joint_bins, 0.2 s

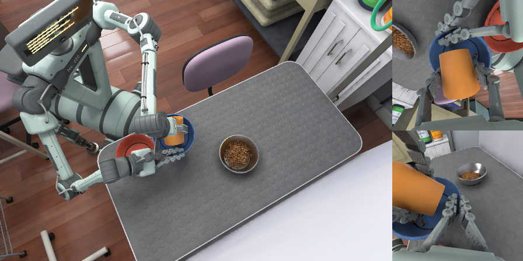R joints 29 36 0 119 -110 80 12, 595 -176 943, 62 64 -46, 52 -77 -37, 5. L joints 115 -17 -99 48 107 -111 -4, 552 -120 984, 5 34 -94, -90 -38 -19, 72. Torso joints 282. Camera 734 -392 1779, -13 35 -93, 93 37 1

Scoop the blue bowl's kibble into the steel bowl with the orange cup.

134 132 122 132 122 131 125 1 138 125 133 116 128 115 117 138 128
